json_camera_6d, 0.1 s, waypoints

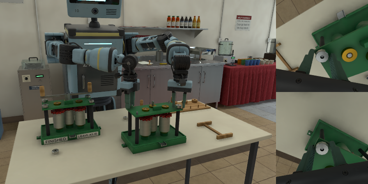R -39 62 1074, -2 96 27, 44 -24 86, 37. L 199 63 1079, -1 96 27, -96 -9 28, 37. Base. Camera 540, 1 -96 -27
{"right": {"position": [-0.039, 0.062, 1.074], "rotation": [-0.896, -0.136, 0.424, 0.445, -0.236, 0.864], "gripper": 0.037}, "left": {"position": [0.199, 0.063, 1.079], "rotation": [-0.289, 0.256, -0.922, -0.957, -0.090, 0.275], "gripper": 0.037}, "base": [0.000, 0.000, 0.000]}

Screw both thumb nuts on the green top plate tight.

{"right": {"position": [-0.040, 0.061, 1.074], "rotation": [-0.896, -0.135, 0.423, 0.444, -0.237, 0.864], "gripper": 0.038}, "left": {"position": [0.199, 0.063, 1.080], "rotation": [-0.288, 0.256, -0.923, -0.957, -0.090, 0.274], "gripper": 0.037}, "base": [0.000, -0.001, 0.000]}
